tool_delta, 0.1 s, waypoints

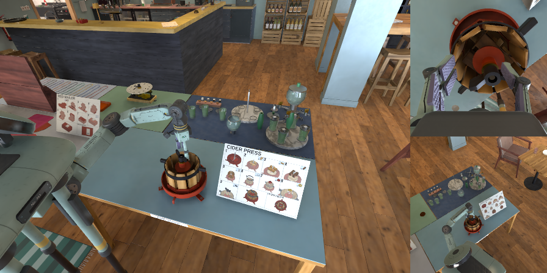R -137 730 815, 0 100 0, 38 0 -93, 80. Base. Camera 952, -2 62 79, 100 4 0

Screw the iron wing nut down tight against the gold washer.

R474511500500500500501 B500500500
